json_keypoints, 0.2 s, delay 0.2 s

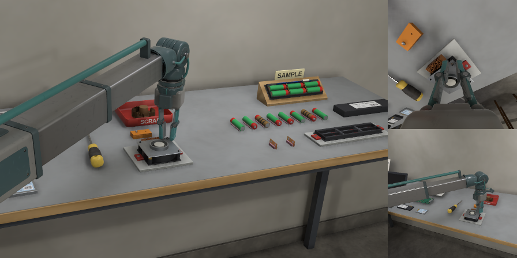R 722 550 851, 0 0 -100, 80 -61 0, 16. Camera 193 -714 1501, 39 82 -42, 91 -40 7
{"arm": {"points": [721.8, 550.2, 971.1, 707.6, 561.0, 851.0, 736.3, 539.1, 851.1]}}

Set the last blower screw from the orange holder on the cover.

{"arm": {"points": [711.5, 570.0, 994.9, 693.7, 568.4, 874.9, 729.7, 571.8, 874.9]}}
